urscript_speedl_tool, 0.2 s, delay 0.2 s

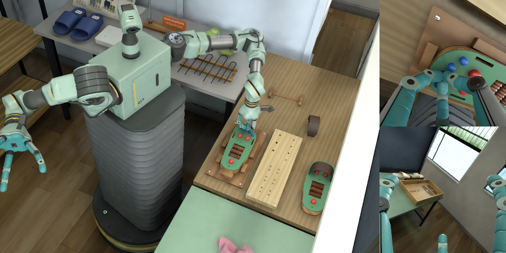R -446 928 648, 18 7 -98, -98 1 -18, 142, tips 0 -82 147, 71 41 147, -71 41 147. L 304 1382 1237, 0 100 0, 51 0 -86, 0, tips 0 7 146, 8 -4 146, -7 -4 146. Base. Camera 2268, 3 75 67, 100 -4 0

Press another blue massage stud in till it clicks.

speedl(in_tool([0.002, -0.002, -0.003, 0.00, 0.00, 0.00]), a=5) # right
rq_move(0) # right
set_thumb([0.000, 0.000, 0.000]) # right
set_index([0.000, 0.000, 0.000]) # right
set_middle([0.000, 0.000, 0.000]) # right
speedl(in_tool([-0.028, -0.045, 0.012, 0.00, 0.00, 0.00]), a=5) # left
rq_move(255) # left
set_thumb([0.000, 0.000, 0.000]) # left
set_index([0.000, 0.000, 0.000]) # left
set_middle([0.000, 0.000, 0.000]) # left
set_base([0.000, 0.000, 0.00])
